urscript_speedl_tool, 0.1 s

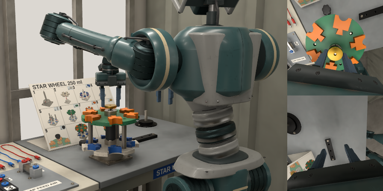R 99 345 1749, 0 100 0, 72 0 -70, 59. L -124 305 1474, 0 100 -1, 97 1 26, 47. Base. Camera 527, 0 18 98, 100 -1 0

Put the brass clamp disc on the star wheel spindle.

speedl(in_tool([0.000, 0.000, 0.000, 0.00, 0.00, 0.00]), a=5) # right
rq_move(119) # right
speedl(in_tool([-0.001, 0.000, 0.021, 0.00, 0.00, 0.00]), a=5) # left
rq_move(172) # left
set_base([0.000, 0.000, 0.00])
